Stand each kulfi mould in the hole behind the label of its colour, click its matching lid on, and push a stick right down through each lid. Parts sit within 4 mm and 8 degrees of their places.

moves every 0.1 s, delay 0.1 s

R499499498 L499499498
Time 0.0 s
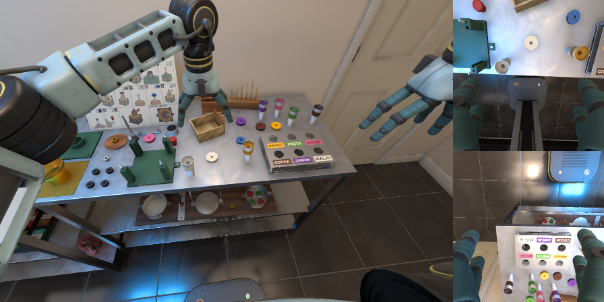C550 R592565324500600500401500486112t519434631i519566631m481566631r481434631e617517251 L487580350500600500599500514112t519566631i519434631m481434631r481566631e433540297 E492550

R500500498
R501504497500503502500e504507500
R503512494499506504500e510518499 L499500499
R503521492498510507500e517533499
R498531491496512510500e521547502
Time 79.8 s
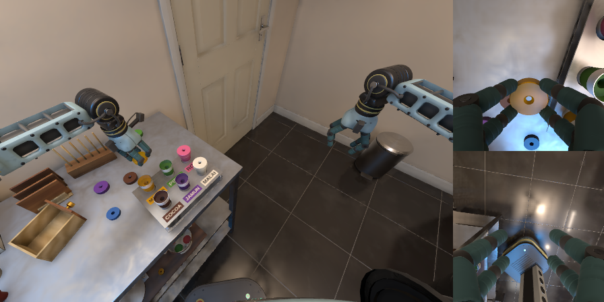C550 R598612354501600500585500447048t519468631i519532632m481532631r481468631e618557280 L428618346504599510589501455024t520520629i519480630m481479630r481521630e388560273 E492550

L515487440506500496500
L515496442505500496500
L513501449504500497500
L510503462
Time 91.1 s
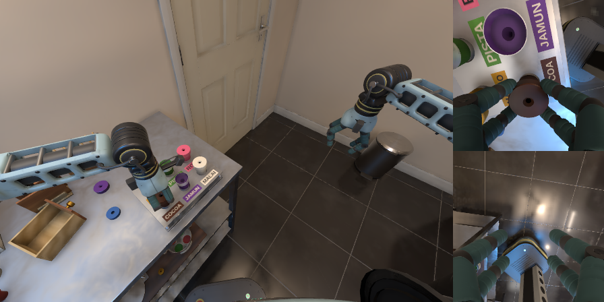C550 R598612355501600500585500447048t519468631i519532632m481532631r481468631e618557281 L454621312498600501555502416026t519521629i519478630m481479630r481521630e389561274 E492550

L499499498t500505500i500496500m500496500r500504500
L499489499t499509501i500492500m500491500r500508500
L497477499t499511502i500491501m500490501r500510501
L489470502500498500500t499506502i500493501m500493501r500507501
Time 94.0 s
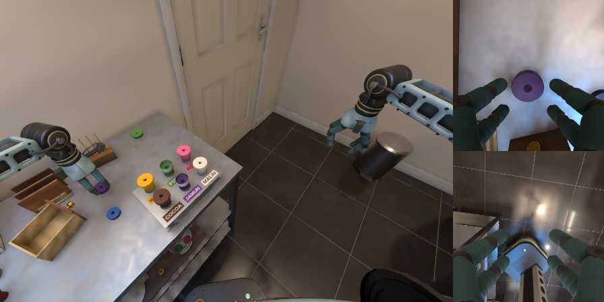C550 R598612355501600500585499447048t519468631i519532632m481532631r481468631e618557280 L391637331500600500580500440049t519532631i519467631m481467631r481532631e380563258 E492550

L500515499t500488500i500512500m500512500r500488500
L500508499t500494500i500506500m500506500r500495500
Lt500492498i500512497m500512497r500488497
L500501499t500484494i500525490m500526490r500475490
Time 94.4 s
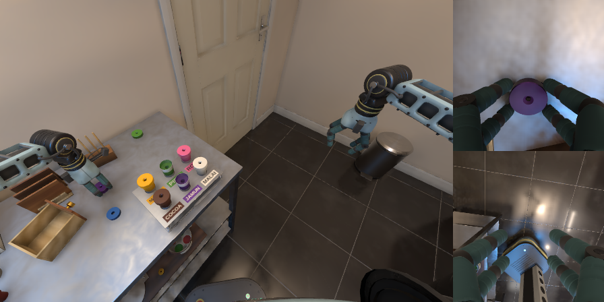C550 R598612355501600500585499447048t519468631i519532632m481532631r481468631e618557280 L391642332500600500580500440033t519524631i519475631m481475631r481525631e380564259 E492550

Lt500475489i500537481m500538481r500462481
Lt500475489i500536481m500538480r500462480
hold
Lt499478490
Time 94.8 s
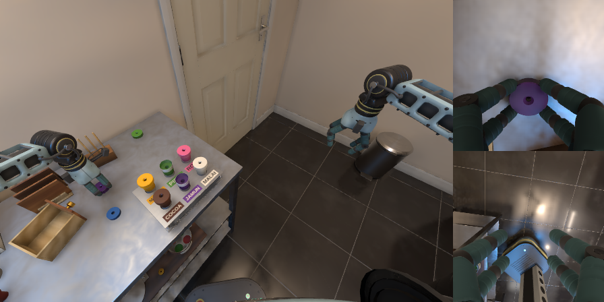C550 R598612355501600500585500447048t519468631i519532632m481532631r481468631e618557280 L391642332500600500580500440024t520520629i519480630m481479630r481521630e380565259 E492550

L501493499i500535481
L502479499501501499500
L506462498502502498500
L513450496503503497500
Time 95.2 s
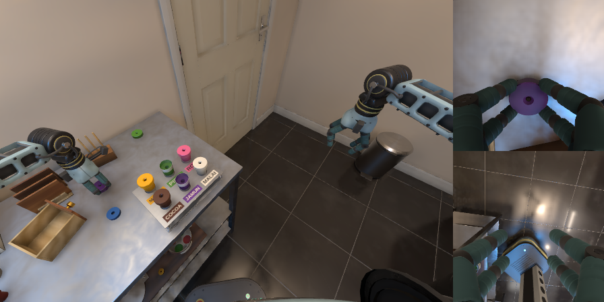C550 R598612355501600500585499447048t519468631i519532632m481532631r481468631e618557280 L391639332500600501580500439024t520519629i519480630m481479630r481521630e380564258 E492550

L524447495504503497500
L535450494503503497500
L545458493503503497500
L553467492503504497500e500491502
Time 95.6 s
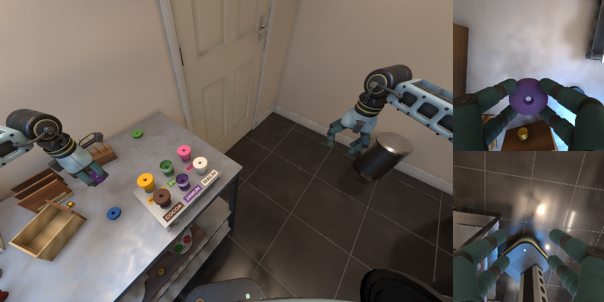C550 R598612355501600500585499447048t519468631i519532632m481532631r481468631e618557281 L400622331503600505577501437024t520519629i519480630m481479630r481521630e378559254 E492550

L557475491503504496500e502491507
L560482489503504496500e503494509
L562488489503504496500
L564492489503504496500
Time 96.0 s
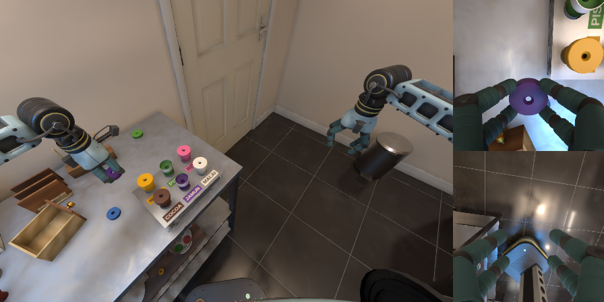C550 R598612355501600500585499447048t519468631i519532632m481532631r481468631e618557280 L419613328507599509575501433024t520519629i519480630m481479630r481521630e378556255 E492550

L564494490503503496500
L564495490503503496500
L563496490503504496500
L562497490503504496500
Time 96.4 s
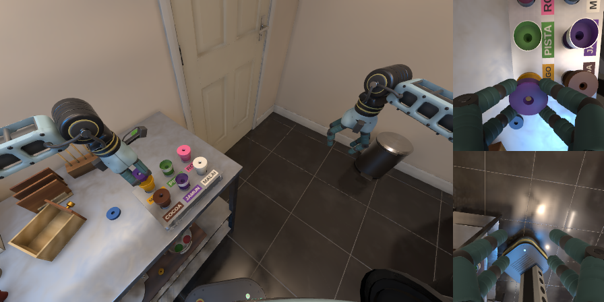C550 R598612355501600500585499447048t519468631i519532632m481532631r481468631e618557280 L441611325511599512572501430024t520519629i519480630m481479630r481521630e381557261 E492550

L556500490503504496500
L545505491503503496500t498479491i501535481m501537479r501464480
L530507494
L515505496i501535481m501536480r501464480
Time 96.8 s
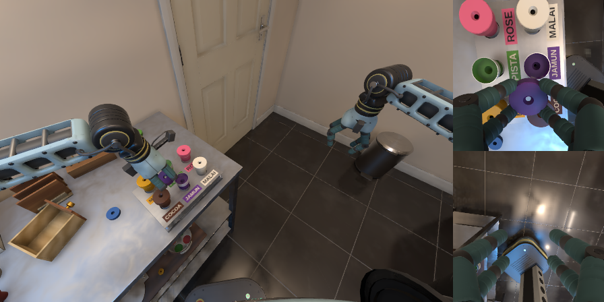C550 R598612355501600500585500447048t519468631i519532632m481532631r481468631e618557280 L459612322515598515569500428024t520519629i519480630m481479630r481521630e386558270 E492550

hold
Li501535481m501536480r501464480
L499500499i501535481m501537479r501464480
Li501535481m501537479r501464480
Li501535481m501537479r501464480
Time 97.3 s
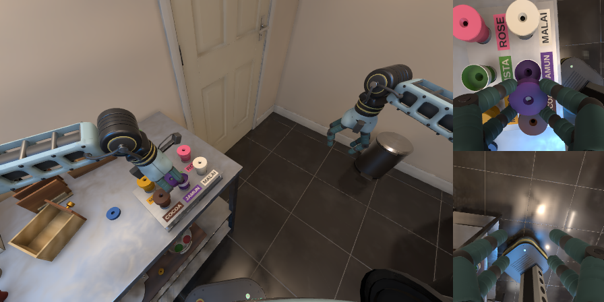C550 R598612355501600500585500447048t519468631i519532632m481532631r481468631e618557280 L461613321516597516569500427024t519519629i519480630m481479630r481521630e387559272 E492550

Li501535481m501537479r501464480
L501503501501500499500i501535481m501537480r501464480
L505508506i501535481m501537480r501464480
L508512509502500498500i501535481m501537480r501464480
L509513509i502535481m501537480r501464480
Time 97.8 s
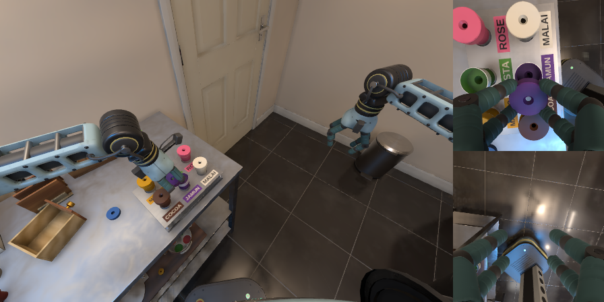C550 R598612355501600500585500447048t519468631i519532632m481532631r481468631e618557281 L462614323517597516569500427024t519519629i519480630m481479630r481521630e388560272 E492550

L509510508i502535481m502537480r502464480
L509505507i502535481m502537480r502464480
L508503506i502535481m502537479r502464480
L504502503t498480492i502535481m502537479r502464480
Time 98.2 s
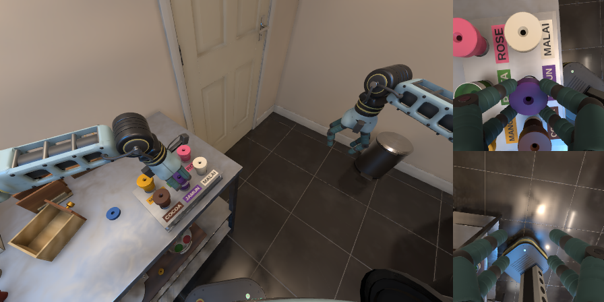C550 R598612355501600500585500447048t519468631i519532632m481532631r481468631e618557280 L466617326518597517569500427024t519519629i519480630m481479630r481521630e391562275 E492550

L502503502497500503500i502535481m502537479r502464480
L501502501493500508500i502535481m502537479r502464480
L501502501488500512500t499479491i502535481m502537479r502464480
L502502501486500515500i502535481m502537479r502464480
